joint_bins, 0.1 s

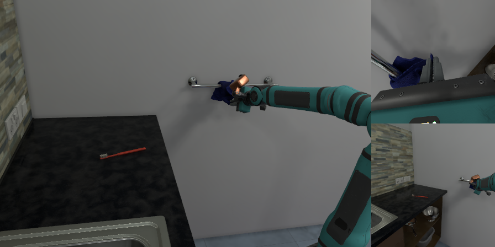R joints 30 -10 117 1 13 -71, 647 -332 105, 76 -43 -50, -24 53 -81, 4. Camera 79 965 657, 48 -76 -44, -82 -57 7

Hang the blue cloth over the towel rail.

128 128 129 128 127 128 74
